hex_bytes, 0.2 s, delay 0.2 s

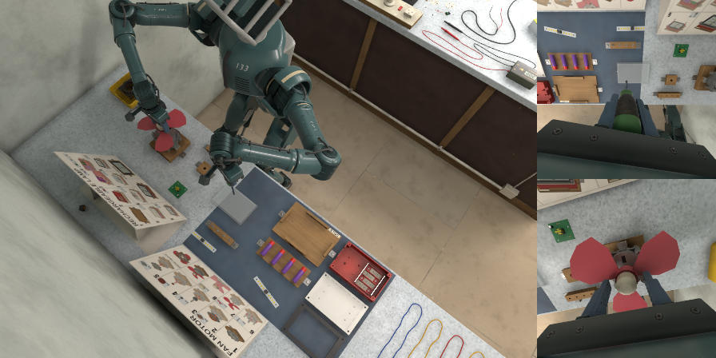R -413 1260 770, 0 100 -1, -76 1 65, 56. L -123 1102 480, 1 100 0, -60 1 80, 29. Base. Camera 1422, 0 92 40, 100 0 0

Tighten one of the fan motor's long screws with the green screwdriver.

8018C76848008008007DA800800800800800800FDB800800800
